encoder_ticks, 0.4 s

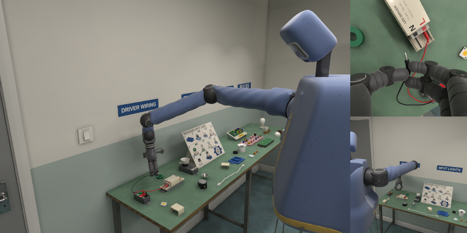R joints 93 31 -113 73 -73 14 6, 880 -266 897, -12 4 -99, -60 79 10, 0, tips 0 -11 158, 15 9 160, -15 4 159. Torso joints 783. Base. Camera 170 916 1584, 41 -88 -22, -91 -42 -2
3105,2397,757,2884,1219,2211,2115,0,0,-11,158,15,9,160,-15,4,159,783,0,0,2048

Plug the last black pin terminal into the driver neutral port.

3095,2382,731,2920,1237,2249,2106,0,0,-5,154,15,2,157,-15,1,157,779,0,0,2048
